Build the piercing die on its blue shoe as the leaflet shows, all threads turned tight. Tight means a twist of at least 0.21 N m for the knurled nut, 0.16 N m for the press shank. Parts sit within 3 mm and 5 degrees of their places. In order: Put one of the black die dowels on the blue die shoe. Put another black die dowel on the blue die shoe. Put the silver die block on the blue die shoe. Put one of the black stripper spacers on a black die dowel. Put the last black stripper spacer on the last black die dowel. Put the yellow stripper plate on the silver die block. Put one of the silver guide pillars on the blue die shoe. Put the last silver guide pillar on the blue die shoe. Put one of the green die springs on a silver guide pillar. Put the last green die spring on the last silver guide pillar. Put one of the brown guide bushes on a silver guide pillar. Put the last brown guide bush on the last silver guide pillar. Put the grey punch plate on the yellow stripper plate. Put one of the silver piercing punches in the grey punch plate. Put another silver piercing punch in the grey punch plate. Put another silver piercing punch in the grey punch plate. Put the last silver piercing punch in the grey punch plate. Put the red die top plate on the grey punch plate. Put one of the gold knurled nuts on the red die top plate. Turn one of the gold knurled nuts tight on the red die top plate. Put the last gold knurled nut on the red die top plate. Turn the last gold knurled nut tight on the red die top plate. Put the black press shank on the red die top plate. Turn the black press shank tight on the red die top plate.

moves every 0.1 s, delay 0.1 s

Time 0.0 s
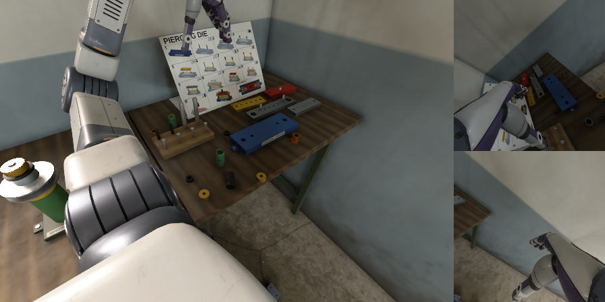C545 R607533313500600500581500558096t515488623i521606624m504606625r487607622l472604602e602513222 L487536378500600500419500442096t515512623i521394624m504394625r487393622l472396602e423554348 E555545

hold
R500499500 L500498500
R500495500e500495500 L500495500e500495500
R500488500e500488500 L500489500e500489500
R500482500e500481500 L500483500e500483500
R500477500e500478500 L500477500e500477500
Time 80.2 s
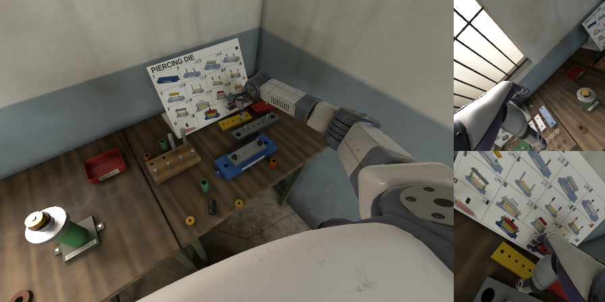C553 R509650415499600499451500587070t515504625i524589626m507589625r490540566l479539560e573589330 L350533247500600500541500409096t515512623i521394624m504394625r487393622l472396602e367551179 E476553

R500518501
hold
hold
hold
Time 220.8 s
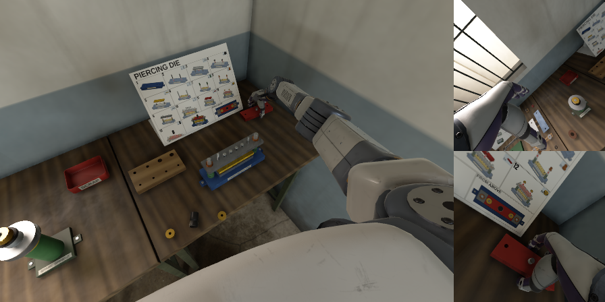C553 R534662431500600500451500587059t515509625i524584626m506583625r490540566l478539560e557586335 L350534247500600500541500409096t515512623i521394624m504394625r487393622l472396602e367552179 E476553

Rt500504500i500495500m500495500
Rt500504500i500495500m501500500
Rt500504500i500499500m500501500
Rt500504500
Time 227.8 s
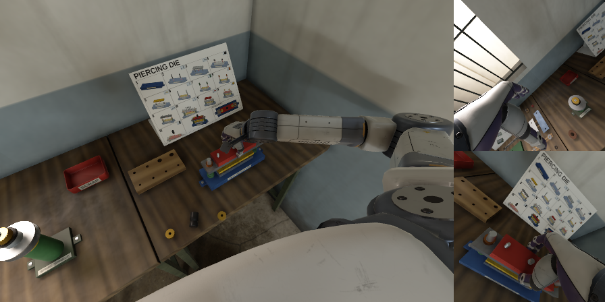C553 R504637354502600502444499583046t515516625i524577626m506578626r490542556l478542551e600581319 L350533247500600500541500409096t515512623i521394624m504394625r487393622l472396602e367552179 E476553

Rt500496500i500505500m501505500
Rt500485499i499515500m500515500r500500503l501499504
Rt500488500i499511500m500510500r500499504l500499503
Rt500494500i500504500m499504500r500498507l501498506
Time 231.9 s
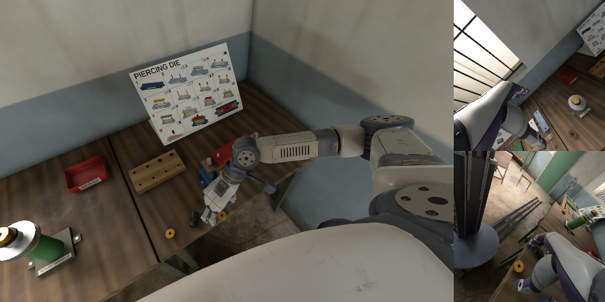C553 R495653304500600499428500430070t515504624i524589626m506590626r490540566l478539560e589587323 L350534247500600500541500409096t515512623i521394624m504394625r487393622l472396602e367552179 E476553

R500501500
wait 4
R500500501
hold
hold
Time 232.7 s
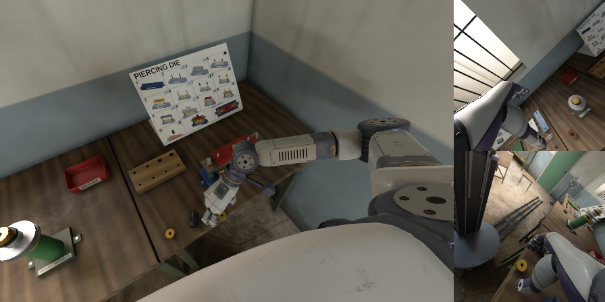C553 R495656304500600500428500430070t515504624i524589626m506590626r490540566l478539560e589588323 L350534247500600500541500409096t515512623i521394624m504394625r487393622l472396602e367552179 E476553

hold
R500507500t500512500i500490500m500488500
R500514500
R500518500t500510500i500490500m500493500
R500516500t500503500m500496499
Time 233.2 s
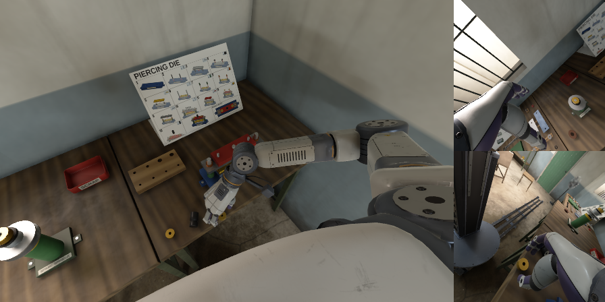C553 R495659304500600500428500430050t515514625i524580626m506579626r490540566l478539560e589589323 L350534247500600500541500409096t515512623i521394624m504394625r487393622l472396602e367552179 E476553

R500510500t500498500i500499500m500498499
Rt500506499i500496499m500494499r500501499l501500499
Rt500502500i500499500m500499500l501500500
Rt500507499i500496499m500497499r500500499l500500499
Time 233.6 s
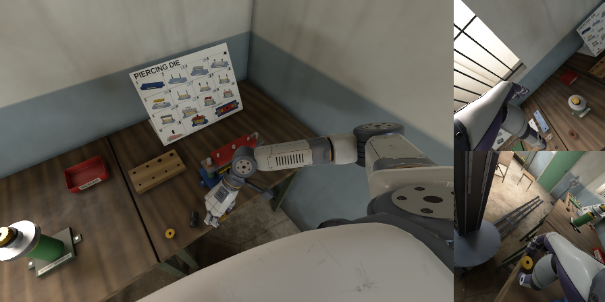C553 R495662304500600500428500430042t515518624i524575625m506575625r490540566l479539560e588591322 L350534247500600500541500409096t515512623i521394624m504394625r487393622l472396602e367552179 E476553

Rt500499500i500501500m500502500r500500501l500501500
Rt500504500i500495500m500496500
hold
Rt500504500i500495500
Rt500504500i500495500m500496500l500499500
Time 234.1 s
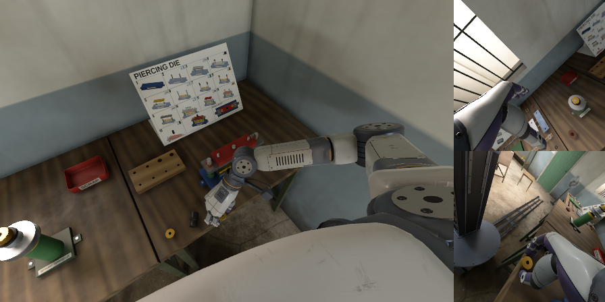C553 R495662304500600500428500430035t515522624i524571625m506572625r490540566l479540560e588591322 L350534247500600500541500409096t515512623i521394624m504394625r487393622l472396602e367552179 E476553

Ri500495500m500496500
Rt500503500i500495500m500496500
Rt500504500i500495500m500496500
Ri500495500m500496500
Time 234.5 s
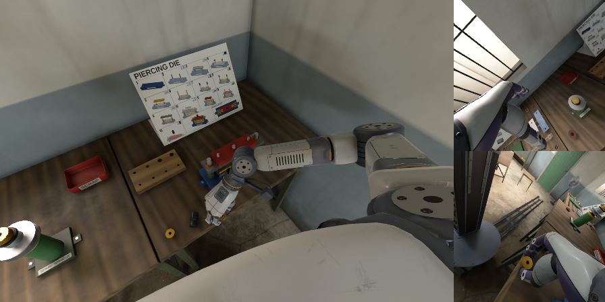C553 R495662304500600500428500430026t515526624i524565625m506567625r490540567l478539560e588591322 L350534247500600500541500409096t515512623i521394624m504394625r487393622l472396602e367552179 E476553

Rt500501500i500499500m500496500
Rt500501500i500499500m501500500r500500499
Rt500506499i499497499m500499499r500500498l501501499
Rt500509498i499495499m500498499r500500497l501500497
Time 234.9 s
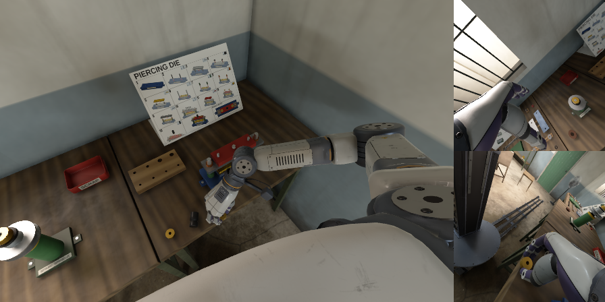C553 R495662304500600500428500430023t515527625i524563626m506565625r490540566l478539560e588591322 L350534247500600500541500409096t515512623i521394624m504394625r487393622l472396602e367552179 E476553

R500492500r500500497l501500497e501493504
R500478500t501509498i500495499m500496499r500500497l501500497
R501462504500501500500r500500497
R503452508500503500500i499494498r500500497l500500498
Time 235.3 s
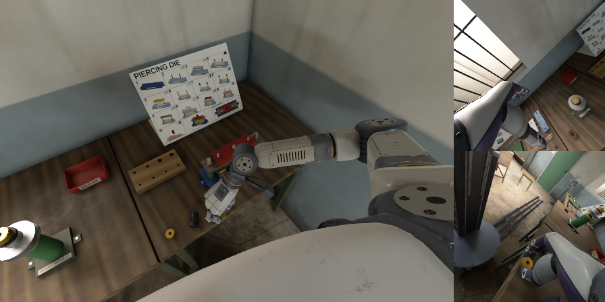C553 R495657304500600500428500430020t515528624i524562626m506565625r490540562l479539556e588589323 L350533247500600500541500409096t515512623i521394624m504394625r487393622l472396602e367552179 E476553

R507449518500507500500t501509498m500495498r500500497l500500498
R511453528500512500500t501510497l500501498
R516463539500516500500t501512497m500495498r500501497l500501498
R518474545500519500500i499494498l500501498
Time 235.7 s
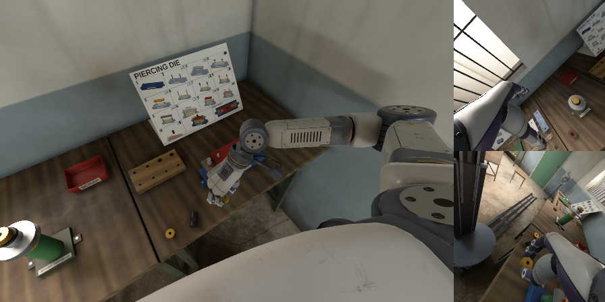C553 R498639312500600500421500439020t515528624i524562625m506564625r490540559l479540553e594580324 L350534247500600500541500409096t515512623i521394624m504394625r487393622l472396602e367552179 E476553

R519482548499520500500r500501498
R518485548499520500500r500501499l500501499
R518486548500520500500
R518486548501521499500
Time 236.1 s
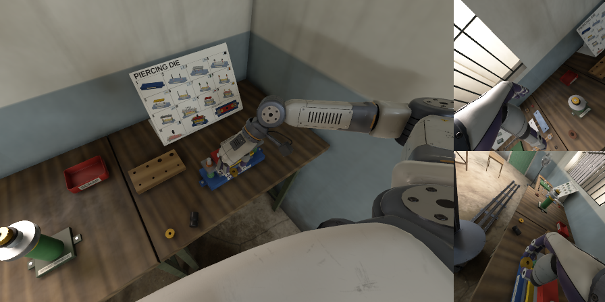C553 R505631330500600499408499462020t515528624i524562625m506564625r490542557l478541551e603573320 L350533247500600500541500409096t515512623i521394624m504394625r487393622l472396602e367552179 E476553

R519486548501521499500r500501499
R519486548500520500500
R519486547500520500500
R519486548500520500500e505489498
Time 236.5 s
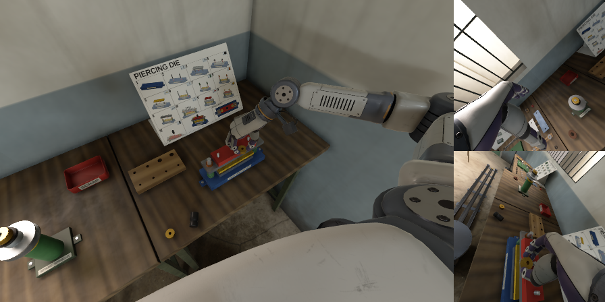C553 R512626349500600499401500488020t515528624i524562625m506564625r490542556l478541551e607568318 L350533247500600500541500409096t515512623i521394624m504394625r487393622l472396602e367552179 E476553

R516493540501517500500
R511505528500512500500
R506511514500506500500
R502508505
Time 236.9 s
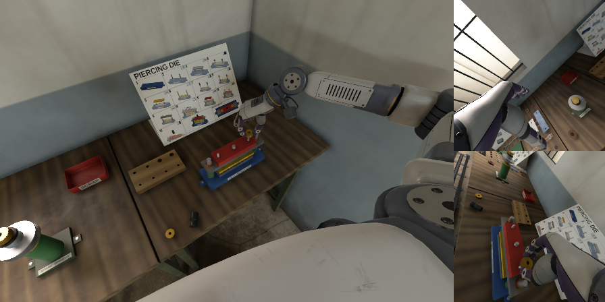C553 R518625362500600499400500509020t515528624i524562625m506564625r490542556l478541551e608566317 L350534247500600500541500409096t515512623i521394624m504394625r487393622l472396602e367552179 E476553

R500503501
R499500500501500499500
hold
hold
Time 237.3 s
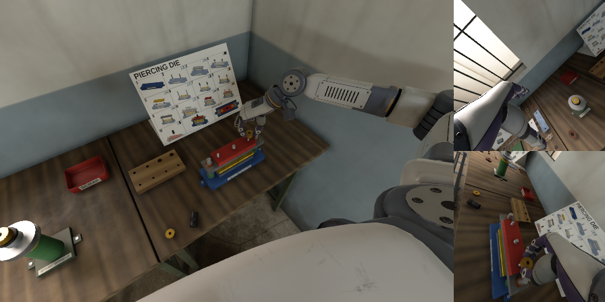C553 R518626363500600500400500509020t515528624i524562625m506564625r490542556l478541551e608566317 L350534247500600500541500409096t515512623i521394624m504394625r487393622l472396602e367552179 E476553

hold
R500501499
R499501498
R499503498
R500505499
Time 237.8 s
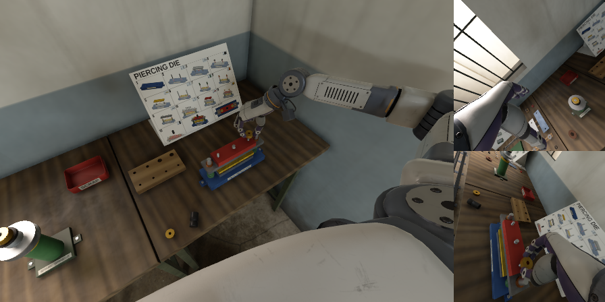C553 R517626363500600500400500509020t515528624i524562625m506564625r490542556l478541551e608567317 L350534247500600500541500409096t515512623i521394624m504394625r487393622l472396602e367552179 E476553

R500507500
R500507500
R500506500
R500506500t502512497m499494498
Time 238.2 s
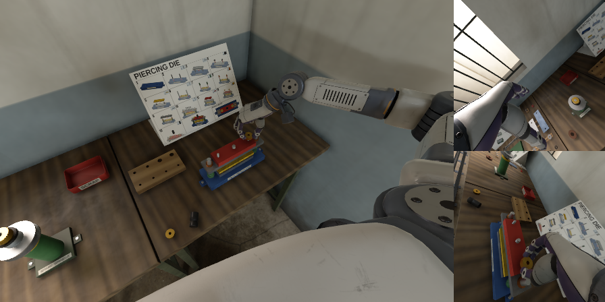C553 R517629363500600500400500509020t515528624i524562625m506564625r490542556l478541551e608567317 L350534247500600500541500409096t515512623i521394624m504394625r487393622l472396602e367552179 E476553

R500505500
R500505500
hold
hold
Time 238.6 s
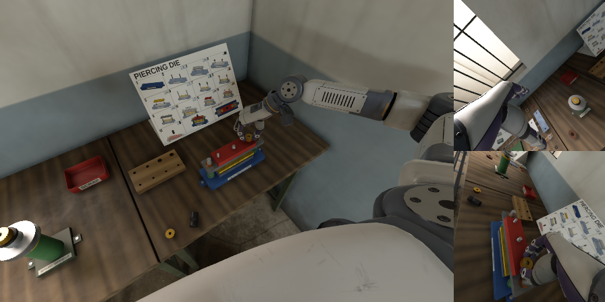C553 R518631363500600500400500509019t516528624i524561625m505564625r490542556l478541551e607568317 L350534247500600500541500409096t515512623i521394624m504394625r487393622l472396602e367552179 E476553

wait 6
R500500500501502502500t501513496
R500500500502505503500t501515496i499494498
R500500500502513502500
R500500500501521501500
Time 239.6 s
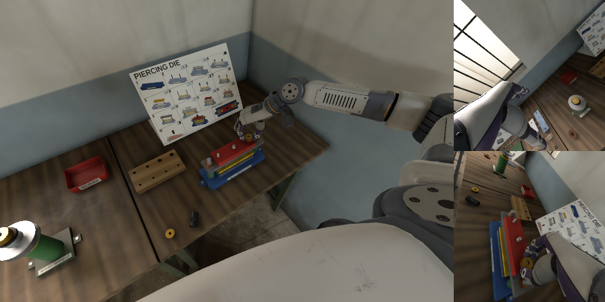C553 R518631363498600501401498512019t516529624i524561625m505564625r490542556l478541551e608568316 L350534247500600500541500409096t515512623i521394624m504394625r487393622l472396602e367552179 E476553

R500501500500530501500t501514496m501494498
R500501500499535501500e506503492
R500501500499539501500e503513492
R500501500499543501500e499526492
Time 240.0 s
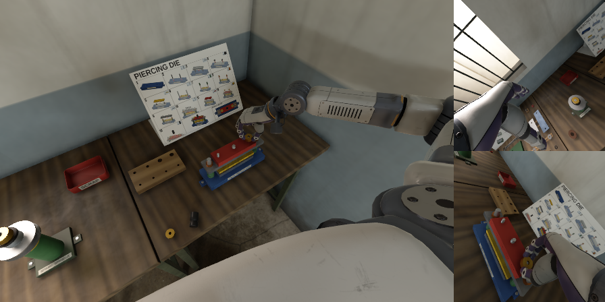C553 R518631363498600502411497545019t515529624i524562625m506564625r490542556l478541551e611567314 L350534247500600500541500409096t515512623i521394624m504394625r487393622l472396602e367552179 E476553

R500500500499547501500e492534495
R500500500499552501500
R500500500499556501500m499492497
R500500500499552501500
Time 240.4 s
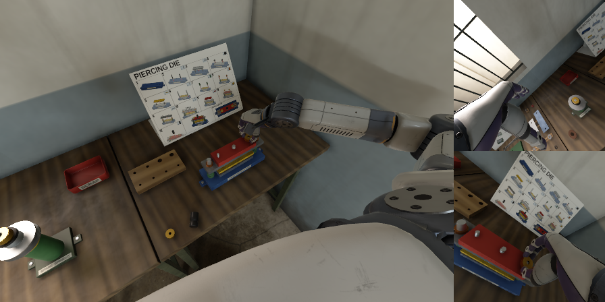C553 R517631363498600502452497588019t515529624i524562625m507565625r490542556l478541551e609578312 L350534247500600500541500409096t515512623i521394624m504394625r487393622l472396602e367552179 E476553

R500500500499544501500
R500500499499529500500
hold
R501500499499504499500
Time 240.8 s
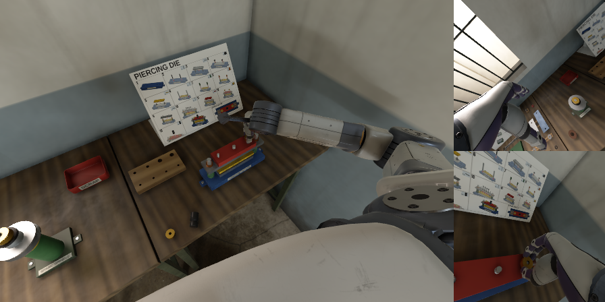C553 R518631363497600503508498600019t515529624i524562625m506565625r490542556l478541551e598590315 L350534247500600500541500409096t515512623i521394624m504394625r487393622l472396602e368552179 E476553

hold
Rt502511497m500493497r499501499
R500500499500499499500t501508498i499495499m500495498r500501500
R500500499500496499500t500502500i500499500m500499500r500499500
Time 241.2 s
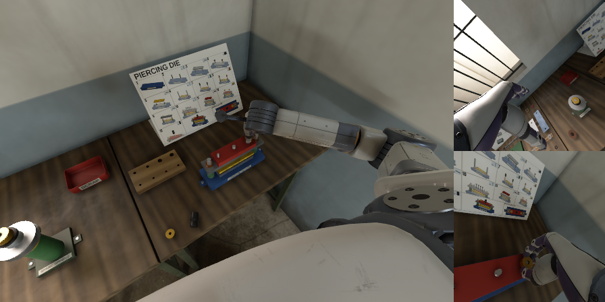C553 R518631363497600502512498599019t516529624i524562625m506565625r490543556l478541551e597590316 L350534247500600500541500409096t515512623i521394624m504394625r487393622l472396602e367552179 E476553

R500499499500491500500t500499500i500501500m500501500r500499500
R500499499500482500500t500497500i500503500m500503500
R500498500501472500500t499495500i500504500m500505500
R500498500501462499500
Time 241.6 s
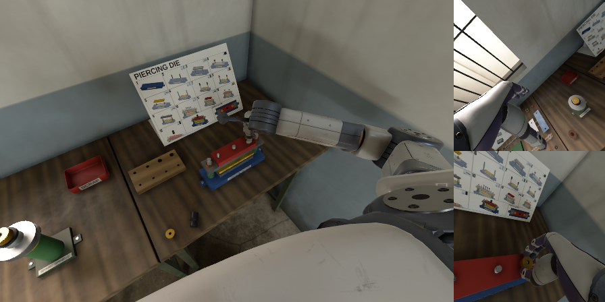C553 R517631363498600502500498600023t516528624i524564626m506567625r490542556l478541551e600588315 L350534247500600500541500409096t515512623i521394624m504394625r487393622l472396602e367552179 E476553

R501499500501456499500t500498500i500504500m500502500r500500502l500499501
R501500500501452499500r500499504l501497503
R501500500501451500500i499502500l501498505
R500499501500454500500r500499506e511474500
